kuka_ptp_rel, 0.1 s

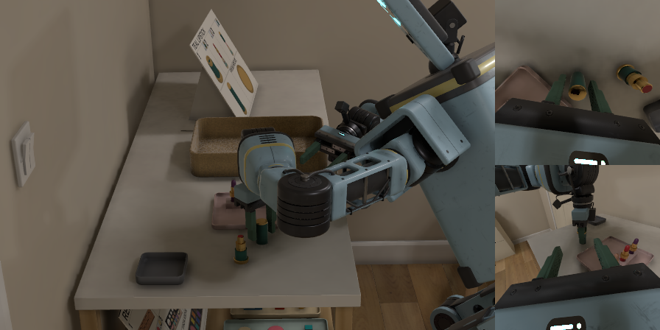R joints 91 13 -74 119 -128 30 3, 350 199 123, -1 99 -16, 99 4 16, 60. L joints -12 94 45 131 -88 89 -150, 367 393 28, -1 0 -100, 23 97 0, 43. Torso joints 315. Base. Camera -614 1663 917, 57 -71 -41, -79 -61 -3

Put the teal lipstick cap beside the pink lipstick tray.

R: PTP_REL {A1 0.02, A2 -0.02, A3 -0.02, A4 -0.06, A5 0.05, A6 -0.03, A7 -0.03}
L: PTP_REL {A1 -0.03, A2 0.02, A3 -0.01, A4 -0.06, A5 0.00, A6 -0.04, A7 -0.05}
L: GRIP(46.2)
